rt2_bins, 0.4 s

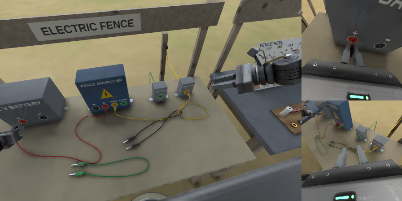R 457 -372 299, 51 64 -57, 79 -62 0, 30. L 617 536 58, 84 -1 -55, -1 -100 0, 12. Base. Camera 125 -19 681, 62 -16 -77, -25 -97 0

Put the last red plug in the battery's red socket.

0 128 128 128 128 128 128 184 146 128 128 128 128 128 254 128 128 128
